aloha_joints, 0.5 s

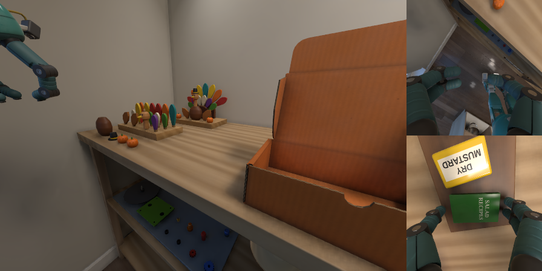R joints 115 106 -127 105 -83 62 -33, 370 -527 933, 8 -7 -100, -67 -75 0, 107, tips 0 -63 146, 12 61 147, -12 61 147. L joints 122 87 -106 110 -75 74 -47, 454 319 1067, 18 0 -98, 0 -100 0, 42, tips 0 30 129, 12 -29 130, -12 -29 130. Torso joints 480. Base. Head 0 17. Camera 201 0 1080, 96 0 -30, 0 -100 0
[2.125, 1.520, -1.849, 1.926, -1.309, 1.292, -0.823, 0.34, 0.000, 0.030, 0.129, 0.012, -0.029, 0.130, -0.012, -0.029, 0.130, 2.003, 1.849, -2.216, 1.827, -1.442, 1.081, -0.581, 0.85, 0.000, -0.063, 0.146, 0.012, 0.061, 0.147, -0.012, 0.061, 0.147, 0.480, 0.000, 0.000, 0.000, -0.002, 0.300]

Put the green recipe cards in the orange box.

[2.125, 1.519, -1.849, 1.926, -1.309, 1.292, -0.823, 0.34, 0.000, 0.030, 0.129, 0.012, -0.030, 0.130, -0.012, -0.030, 0.130, 2.001, 1.852, -2.213, 1.830, -1.444, 1.081, -0.581, 0.85, 0.000, -0.063, 0.146, 0.012, 0.062, 0.147, -0.012, 0.062, 0.147, 0.480, 0.000, 0.000, 0.000, 0.001, 0.301]
